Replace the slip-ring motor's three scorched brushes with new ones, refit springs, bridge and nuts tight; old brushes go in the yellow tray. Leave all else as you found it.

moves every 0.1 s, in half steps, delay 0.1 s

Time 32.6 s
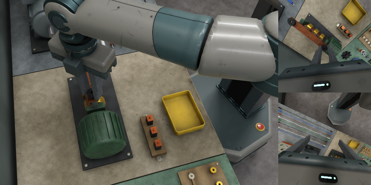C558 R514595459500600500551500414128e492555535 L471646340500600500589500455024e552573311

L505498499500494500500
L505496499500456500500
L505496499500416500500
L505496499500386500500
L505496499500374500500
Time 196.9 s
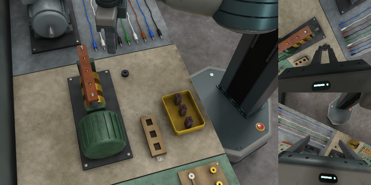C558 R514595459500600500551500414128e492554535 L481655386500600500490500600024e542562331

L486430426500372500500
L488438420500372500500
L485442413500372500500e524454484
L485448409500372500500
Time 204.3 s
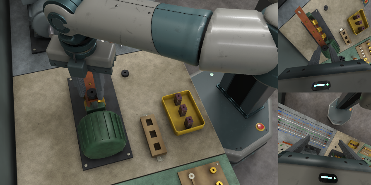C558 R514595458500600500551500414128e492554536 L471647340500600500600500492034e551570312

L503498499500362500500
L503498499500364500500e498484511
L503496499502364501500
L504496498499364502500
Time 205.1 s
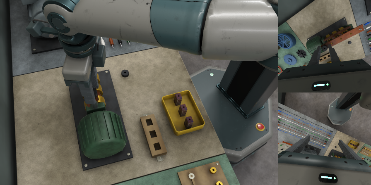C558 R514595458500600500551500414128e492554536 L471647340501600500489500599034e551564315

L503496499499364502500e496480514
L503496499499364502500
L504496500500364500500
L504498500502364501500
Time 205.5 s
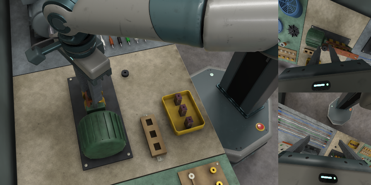C558 R514595459500600500551500414128e492554536 L471647340500600500419500559034e551560317

L503498499500364500500
L503498499500362500500
L504496500500362500500e494476522
L503496499499364502500
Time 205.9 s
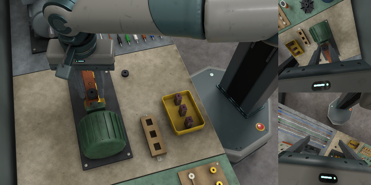C558 R514595458500600500551500414128e492554536 L471647340500600500402500480034e551556319

L504496500500372500500
L503498499500410500500
L504498498500452500500
hold
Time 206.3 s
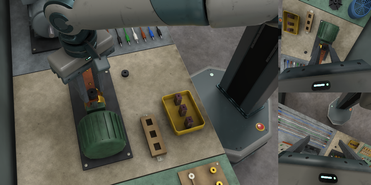C558 R514595459500600500551500414128e492554536 L471647340500600500430500428034e551552321

L503498499500498500465
hold
hold
hold
L503498499500508500500
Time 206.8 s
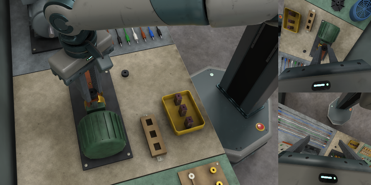C558 R514595458500600500551500414128e492554536 L471647340500600500431500428024e551552321

L503498499500546500500
L503498499500590500500
L503498499500620500500
L503498499500632500500
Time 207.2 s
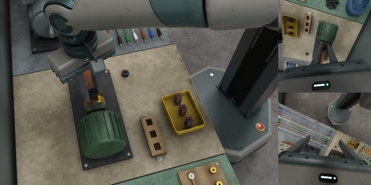C558 R514595458500600500551500414128e492554536 L471647340500600500416500446024e551554320

L503498499500636500500
L503498499500636500500
L503498499500636500500
L503498499500636500500e496522495
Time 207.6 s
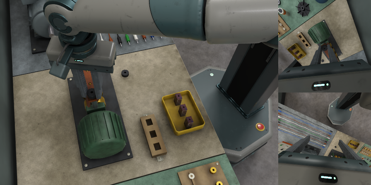C558 R514595458500600500551500414128e492554536 L471647340500600500406500533024e551559316

L503498499500638500500
L503498499500638500500
L503498499500636500500
L503498499500636500500
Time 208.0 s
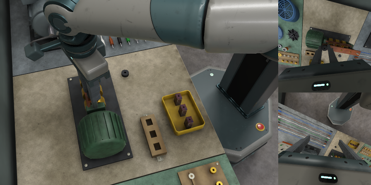C558 R514595459500600500551500414128e492554536 L471647340500600500452500588024e551562315

L503498499500636500500
L503498499500638500500
L503498499498638499500
L503498499498636499500
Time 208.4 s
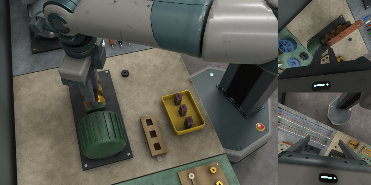C558 R514595458500600500551500414128e492554536 L471647340500600500542500591024e551567313

L503498499500636500500e497516501
L503498499500636500500
L503498499500638500500
L503498499500638500500
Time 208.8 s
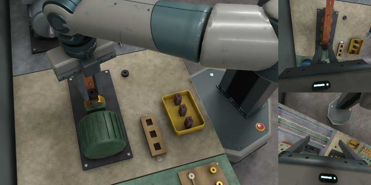C558 R514595459500600500551500414128e492554536 L471647340501600500595500531024e551569313

L503498499500636500500
L503498499500636500500
L503498499500636500500
L503498499500638500500e499508502
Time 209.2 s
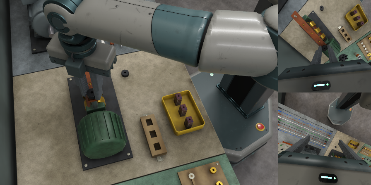C558 R514595458500600500551500414128e492554536 L471647340500600500592500460024e551571312

L503498499500638500500
L503498499500630500500
L503498499500590500500
L503498499500546500500
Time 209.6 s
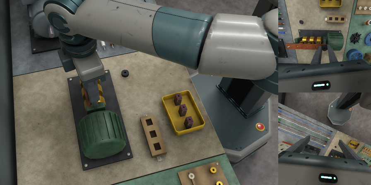C558 R514595458500600500551500414128e492554536 L471647340500600500525500403024e552573311

hold
hold
hold
L503498499500500500510
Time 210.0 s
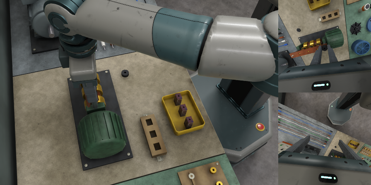C558 R514595458500600500551500414128e492554536 L471647340500600500513500401024e552573311

hold
hold
hold
L504498500500492500500
L503498499500454500500
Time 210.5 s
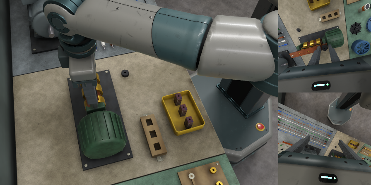C558 R514595459500600500551500414128e492554536 L471647340500600500513500401034e551573312

L503498499500410500500
L503498499500380500500
L503498499499368502500
L504496500499364502500
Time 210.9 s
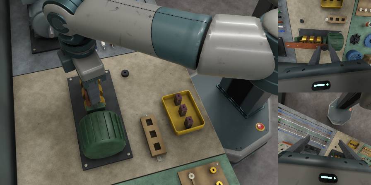C558 R514595458500600500551500414128e492554536 L471647340500600500553500415034e551573312

L504496500502364501500e499484506
L504496500502364501500
L503498499502364501500
L503498499500362500500
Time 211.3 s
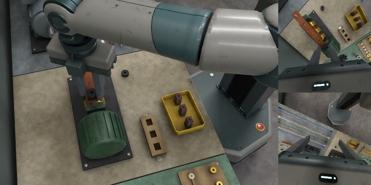C558 R514595458500600500551500414128e492554536 L471647340500600500598500482034e552570312

L503498499500362500500
L503498499500364500500
L503498499499364502500
L504498498500364500500
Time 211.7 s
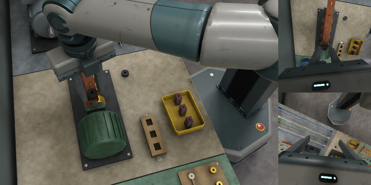C558 R514595458500600500551500414128e492554536 L471647340500600500573500568034e551567313

L504498500500364500500
L503498499500362500500e497482512
L503498499499362502500
L503496499499362502500
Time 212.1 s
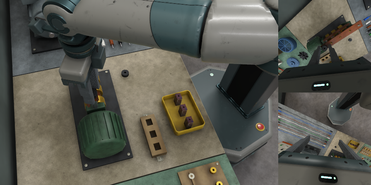C558 R514595458500600500551500414128e492554536 L471647340501600500499500600034e551564315

L504498500500364500500
L503496499500364500500
L503498499500364500500
L503498499500364500500
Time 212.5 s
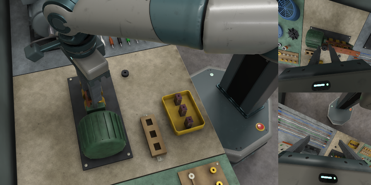C558 R514595459500600500551500414128e492554536 L471647340501600500433500574034e551561316

L504498500500364500500e497478517
L503496499499364502500
L503498499499364502500
L503498499500364500500
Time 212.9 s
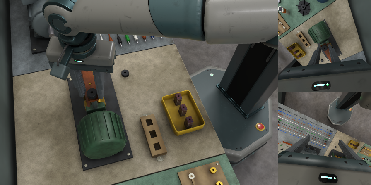C558 R514595458500600500551500414128e492554536 L471647340500600500400500490034e551556319

L504498500500370500500
L503498499500408500500
hold
hold
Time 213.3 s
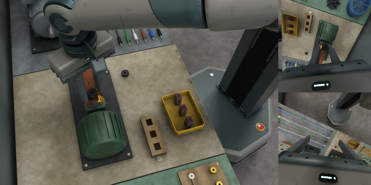C558 R514595459500600500551500414128e492554536 L471647340500600500429500430034e550553321

L504498498502496501465
hold
L504498500500500500500
hold
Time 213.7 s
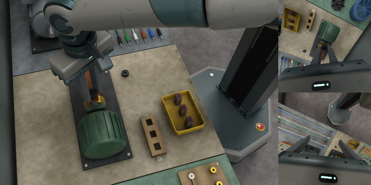C558 R514595459500600500551500414128e492554536 L471647340500600500432500427025e551553321

L503498499500508500500
L503498499500546500500
L503498499500590500500
L504498498500622500500
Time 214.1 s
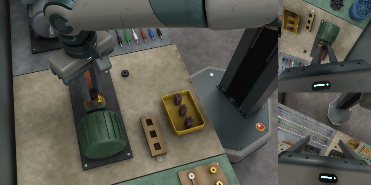C558 R514595458500600500551500414128e492554536 L471647340500600500421500438025e551554320

L504498498500634500500
L504498498500636500500
L503498499500636500500
L503498499500636500500e496524495
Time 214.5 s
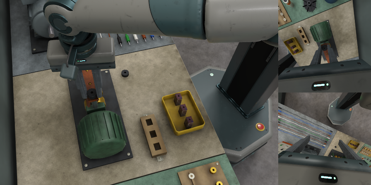C558 R514595459500600500551500414128e492554536 L471647340500600500401500514025e551559317

L503498499500636500500
L503498499500636500500
L503498499500638500500
L503498499500638500500
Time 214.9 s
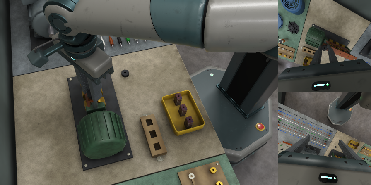C558 R514595458500600500551500414128e492554536 L471647340500600500443500582025e551562315

L503498499500636500500
L503498499500636500500
L503498499500636500500
L503498499500638500500e493516503
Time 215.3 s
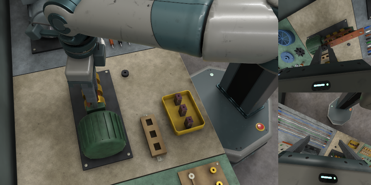C558 R514595458500600500551500414128e492554536 L471647340500600500522500598025e551566313

L503498499500638500500
L503498499500636500500
L503498499499636502500
L503498499499636502500
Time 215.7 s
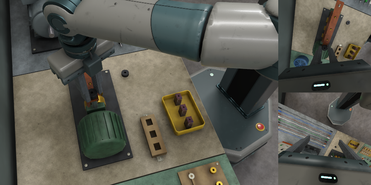C558 R514595459500600500551500414128e492554536 L471647340501600500581499558025e551568313

L503498499499638502500
L503498499500638500500
L503498499500638500500
L503498499500636500500
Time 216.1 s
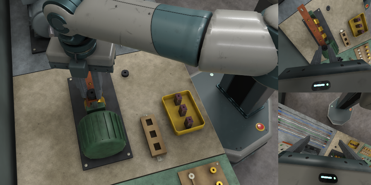C558 R514595458500600500551500414128e492554536 L471647340500600500595499469025e551572312

L503498499500636500500e499508502
L504498500500636500500
L504498500500630500500
L504498500500590500500
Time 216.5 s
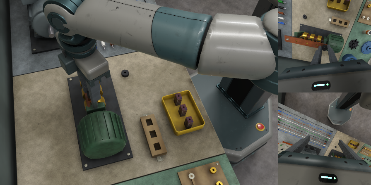C558 R514595458500600500551500414128e492554536 L471647340500600500551500414025e551572312

L504498500500546500500
hold
L504498500500504500500
hold
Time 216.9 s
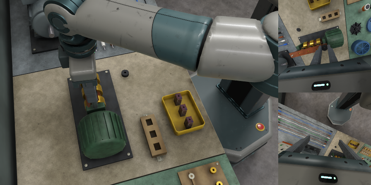C558 R514595458500600500551500414128e492554536 L471647340500600500514500401025e552573311

hold
L504498500500500500510
hold
hold
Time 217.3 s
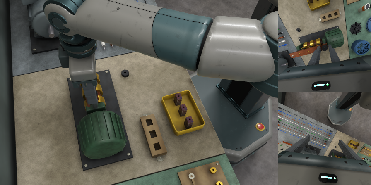C558 R514595458500600500551500414128e492554536 L471647340500600500513500401035e552573311

hold
L501498498502492501500
L503498499502454501500
L503498499500410500500
L504498498500380500500
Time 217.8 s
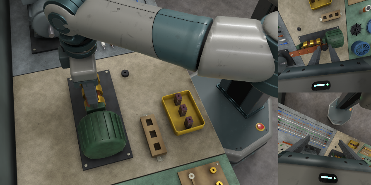C558 R514595458500600500551500414128e492554536 L471647340500600500521500402035e552573311

L503498499500368500500
L503498499500364500500
L503498499500364500500e497486510
L504498500500364500500
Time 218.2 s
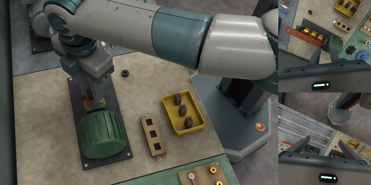C558 R514595458500600500551500414128e492554536 L471647340500600500588500452035e551572312

L503496499499364502500
L504498500500362500500
L503498499500362500500
L503498499500362500500
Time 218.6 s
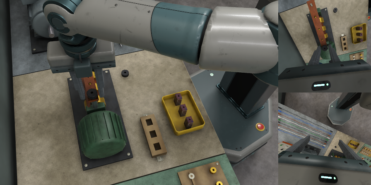C558 R514595459500600500551500414128e492554536 L471647340501600500594500533035e551569313

L503496499499364502500
L503496499499364502500e499482509
L504498500499364502500
L504498500502364501500
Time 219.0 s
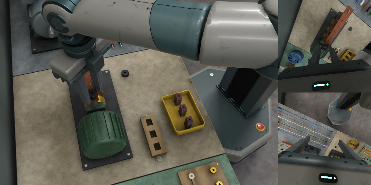C558 R514595458500600500551500414128e492554536 L471647340501600500539500592035e551566314

L503498499502364501500
L504498498500364500500
L503498499500362500500
L503498499500362500500
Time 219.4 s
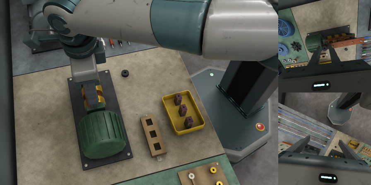C558 R514595458500600500551500414128e492554536 L471647340500600500469500595035e551564315

L503496499500364500500e495480516
L504498500500364500500
L504498500500364500500
L503498499500364500500
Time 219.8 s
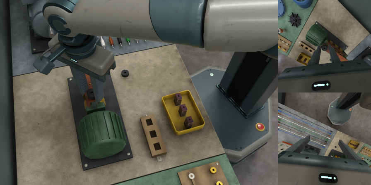C558 R514595458500600500551500414128e492554536 L471647340500600501409500541035e551560316

L503498499500364500500
L503498499500362500500
L503496499500370500500
L503498499500410500500
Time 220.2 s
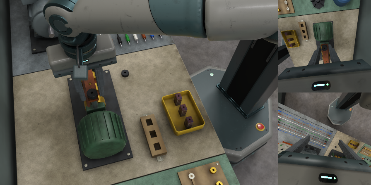C558 R514595458500600500551500414128e492554536 L471647340500600501408500460035e551556319

L503498499500454500500
hold
L503498499500496500465
hold
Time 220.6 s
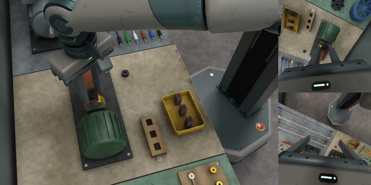C558 R514595459500600500551500414128e492554536 L471647340500600500431500428035e551554320

hold
hold
L504498498499508502500
L503498499500546500500
L503498499500590500500
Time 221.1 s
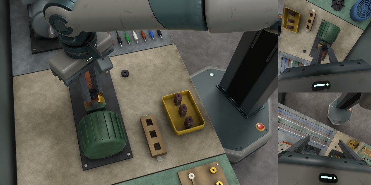C558 R514595459500600500551500414128e492554536 L471647340500600500429500430024e551555320

L503498499500622500500e498524492
L503498499500634500500
L503498499500636500500
L503498499500636500500
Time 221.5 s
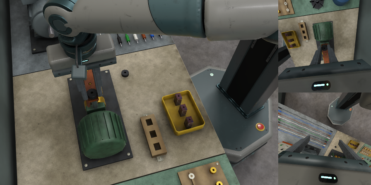C558 R514595458500600500551500414128e492554536 L471647340500600500402500483024e551557318

L503498499500636500500
L503498499500636500500
L503498499500636500500
L503498499500636500500
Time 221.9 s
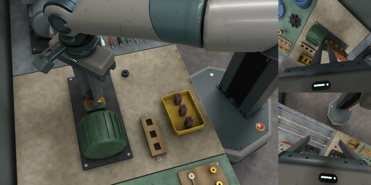C558 R514595458500600500551500414128e492554536 L471647340500600500427500568024e551562315

L503498499500638500500
L503498499500638500500e496518500
L503498499500638500500
L503498499500636500500
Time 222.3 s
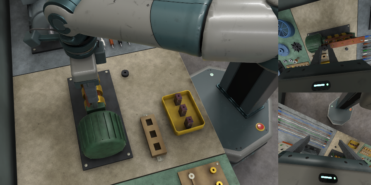C558 R514595458500600500551500414128e492554536 L471647340500600500491500600024e551565314

L503498499500636500500
L503498499500636500500
L503498499500636500500
L503498499500638500500
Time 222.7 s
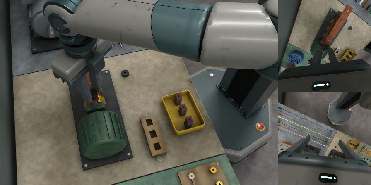C558 R514595458500600500551500414128e492554536 L471647340500600500575500567024e552569313

L503498499500638500500
L503498499500638500500e496512502
L503498499500636500500
L503498499500636500500
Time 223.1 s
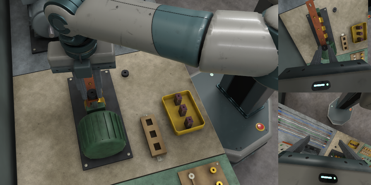C558 R514595458500600500551500414128e492554536 L471647340500600500600500500024e552571312

L503498499500636500500
L504498500500636500500
L504498500500636500500
L504498500500630500500
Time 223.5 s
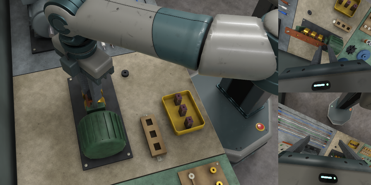C558 R514595458500600500551500414128e492554536 L471647340500600500560500420024e552573311

L504498500500592500500
hold
L504498500500516500500
hold
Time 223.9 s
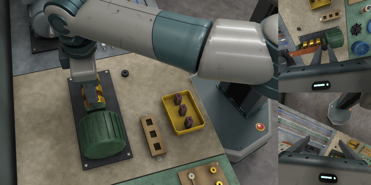C558 R514595458500600500551500414128e492554536 L471647340500600500514500401024e552574311

hold
L504498500500500500510
hold
hold
